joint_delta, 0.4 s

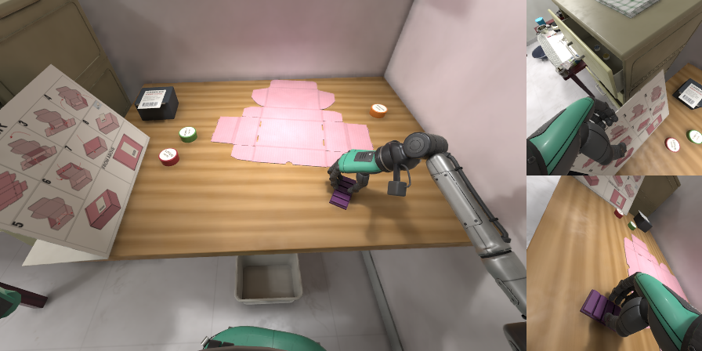R joints 30 28 -24 91 59 -75 -47, 517 -142 30, 6 -2 -100, 38 92 0, 23, tips 15 28 124, 21 66 126, 4 67 126, -12 65 123, -29 67 111. L joints 47 113 -32 103 95 -79 94, 396 546 339, 31 -39 -87, -10 -92 38, 40, tips 15 -19 124, 21 -75 125, 4 -74 125, -12 -75 121, -28 -77 109. Torso joints 278. Base. Head 8 45. Camera 118 12 528, 63 10 -77, 15 -99 -1

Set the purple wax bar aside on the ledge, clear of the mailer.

R497497496488499511485543t500478501i500521500m500519499r500523500l501522498 L500500501500500499500500t500500500i500500500m500500500r500500500l500500501 B500500500 E500500
